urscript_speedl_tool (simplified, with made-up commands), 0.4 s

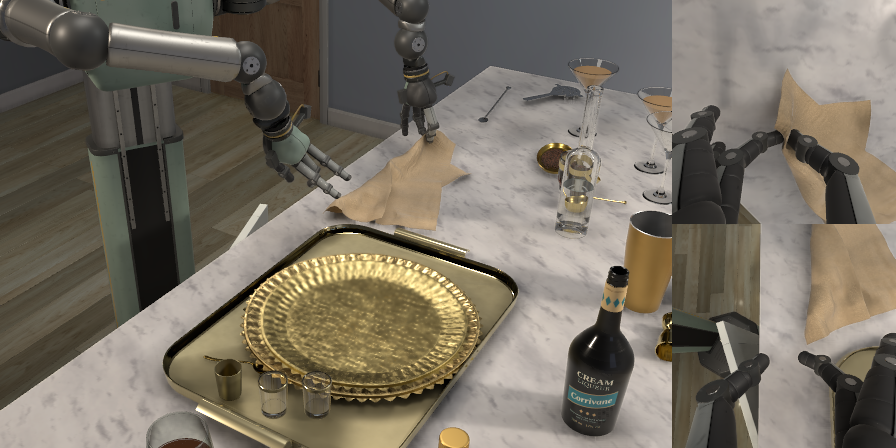R -72 765 1499, 24 89 38, 87 -3 -49, 33, tips 0 -26 145, 23 103 129, 0 24 147, -23 101 131. L 224 807 1811, 21 98 -5, 37 -13 -92, 0, tips 0 11 143, 23 -78 145, 0 -6 143, -23 -77 145. Camera 861, 0 50 86, 100 0 0

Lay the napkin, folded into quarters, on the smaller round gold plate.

right: speedl(in_tool([0.000, 0.000, 0.000, 0.00, 0.00, 0.00]), a=5)
right: rq_move(188)
right: set_thumb([0.000, 0.000, 0.000])
right: set_index([0.000, 0.000, 0.000])
right: set_middle([0.000, 0.000, 0.000])
right: set_ring([0.000, 0.000, 0.000])
left: speedl(in_tool([0.000, 0.000, 0.000, 0.00, 0.00, 0.00]), a=5)
left: rq_move(255)
left: set_thumb([0.000, 0.000, 0.000])
left: set_index([0.000, 0.000, 0.000])
left: set_middle([0.000, 0.000, 0.000])
left: set_ring([0.000, 0.000, 0.000])
